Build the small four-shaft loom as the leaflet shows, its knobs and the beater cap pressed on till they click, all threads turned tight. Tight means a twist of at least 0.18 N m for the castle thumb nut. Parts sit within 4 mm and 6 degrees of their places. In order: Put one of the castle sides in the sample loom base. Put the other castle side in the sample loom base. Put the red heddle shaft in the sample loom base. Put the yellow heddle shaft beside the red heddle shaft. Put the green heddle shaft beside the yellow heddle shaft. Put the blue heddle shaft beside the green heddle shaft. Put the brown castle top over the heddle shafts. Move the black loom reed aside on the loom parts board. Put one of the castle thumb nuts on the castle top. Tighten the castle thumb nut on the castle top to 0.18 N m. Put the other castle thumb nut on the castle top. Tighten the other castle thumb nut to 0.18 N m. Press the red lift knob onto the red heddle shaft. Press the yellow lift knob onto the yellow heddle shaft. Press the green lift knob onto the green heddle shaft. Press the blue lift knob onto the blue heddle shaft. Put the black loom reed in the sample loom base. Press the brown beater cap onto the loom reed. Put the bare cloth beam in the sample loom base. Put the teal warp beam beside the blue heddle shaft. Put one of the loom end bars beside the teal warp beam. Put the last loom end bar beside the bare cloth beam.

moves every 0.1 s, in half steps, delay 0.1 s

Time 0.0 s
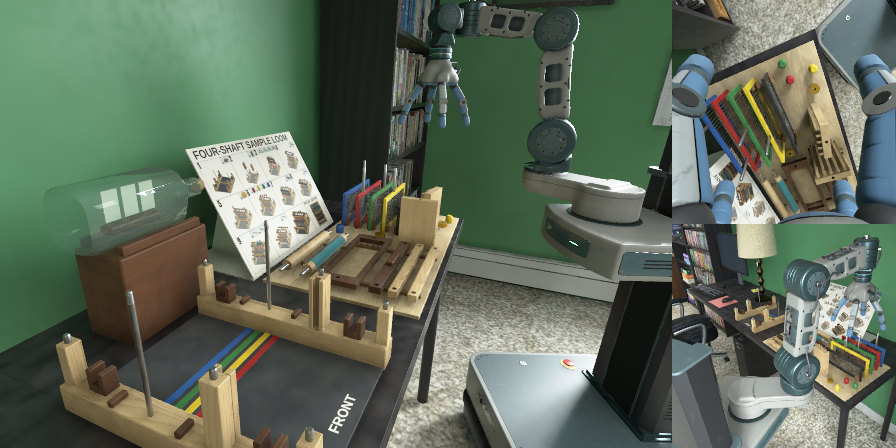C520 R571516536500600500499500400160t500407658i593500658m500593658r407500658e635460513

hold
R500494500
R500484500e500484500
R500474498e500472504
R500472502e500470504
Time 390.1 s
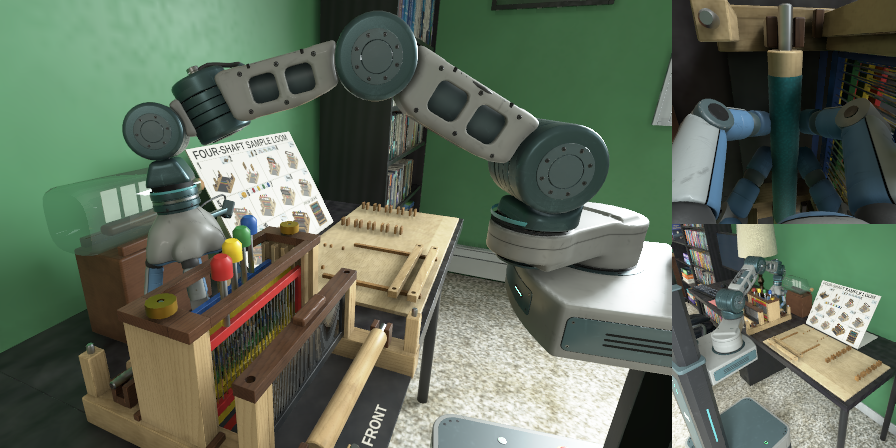C520 R454575368516598492536487408033t500475655i527500656m500527656r475500656e511488377

R500512500i452502462m502452462r544502467
R500510500i452502462m502452462r544502467
R500508500i452502462m502452461r544502467
R500506500i452502462m502452461r544502467
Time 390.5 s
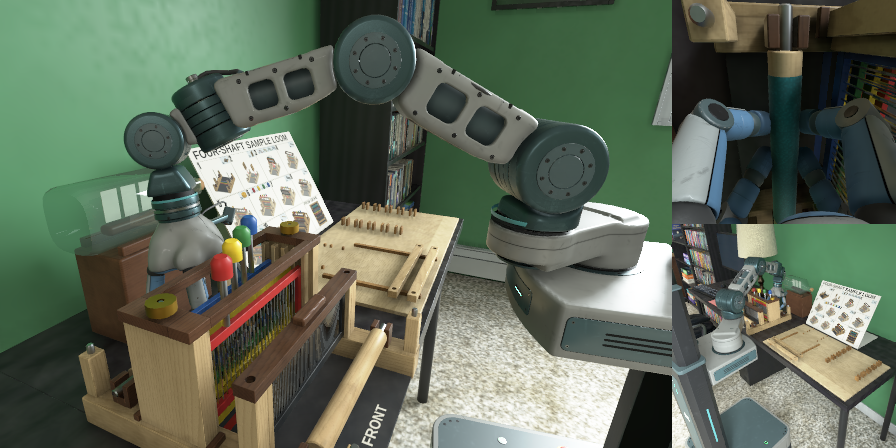C520 R455578368517598492536487408033t500475655i527500656m500527656r475500656e511489377

Ri452502462m502452461r544502467
Ri453502463m502452462r544502467
Ri452502462m503452462r544502467
Ri452502462m503452462r544502467
Rt500517493i470501483m502470483r527501485
Rt500502499i497500499m500497499r503500499
Rt500498500i502500500m500502500r498500500
Rt500496500i504500500m500504500r496500500
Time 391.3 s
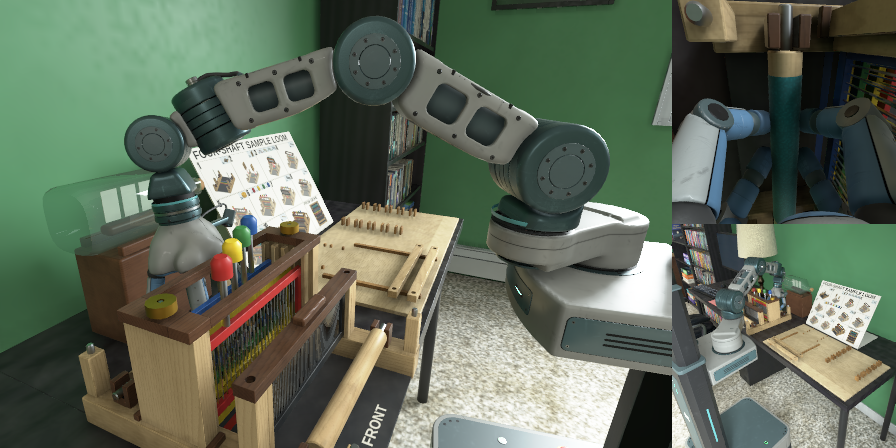C520 R454578368516598492536487408036t500473656i529500656m500529657r473500656e511489377

Rt500492500i508500500m500508500r492500500
Rt500490500i509500500m500509500r490500500
Rt500491501i507500501r491500501
Rt500496501i503500501m500503501r495500501
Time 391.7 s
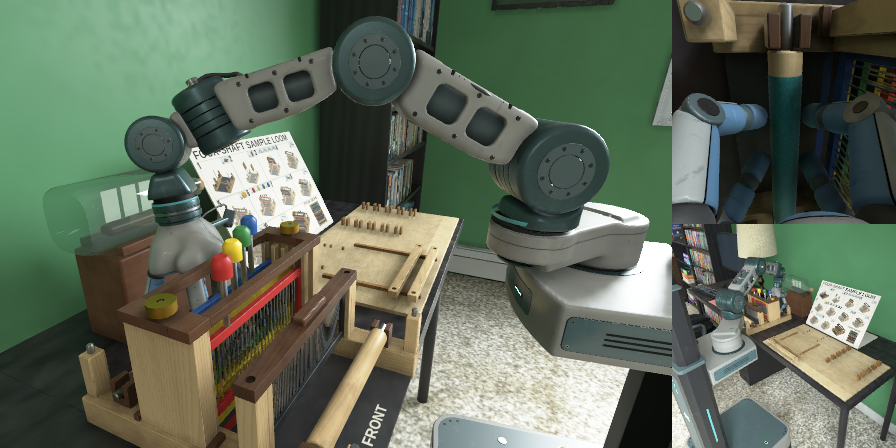C520 R455579368516598492536487408054t500464656i537500657m500537657r465500656e511489377

Rt500499501
hold
hold
R500498500
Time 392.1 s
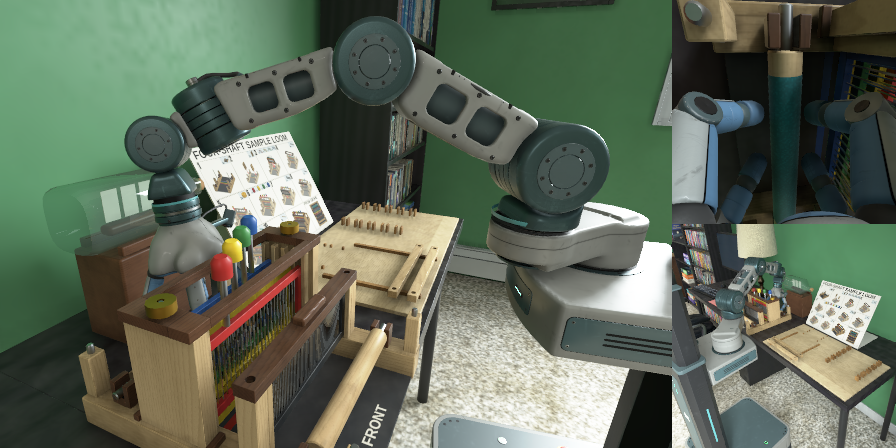C520 R455579368516598492536487408058t500462657i539500657m500539658r461500657e511489377

R500492500
R498480502
R496470502t500502500i495500499m500495499r504500499
R493462505500500504500t500512496i480500493m500480493r519500494e510492497
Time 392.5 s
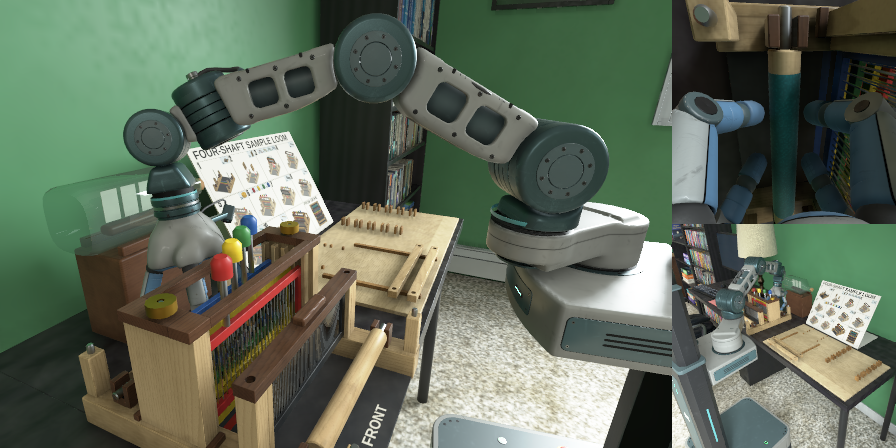C520 R454576368516598492536487408058t500462657i539500658m500538658r461500657e511488377

R489462505503500508500t500504500i495500500m500495500r504500500e517484490
R485460506506500513500t500502501i498500501m500498501r501500501
R481462508508500517500t500500502i502500503m500502503r498500503
R483460508508500519500t500503501r501500502
